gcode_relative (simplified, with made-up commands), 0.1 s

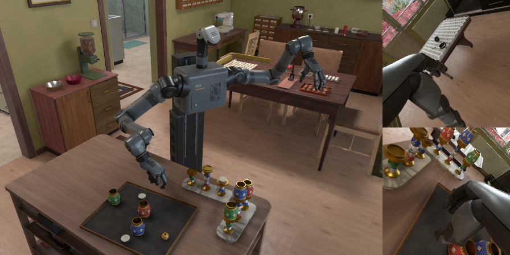R 421 -447 114, 1 1 -100, 84 54 1, 45, tips 16 16 124, 26 77 124, 6 78 125, -13 40 67. L 422 462 449, 0 0 -100, -100 0 0, 96, tips 17 13 122, 29 -106 123, 6 -107 125, -18 -107 121. Camera 1441 -857 1020, -76 43 -49, 49 87 2

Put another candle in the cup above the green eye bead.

T1 G91 G1 X-11.3 Y-14.9 Z-10.1 A-0.1 B-0.1 C1.7 S44.8
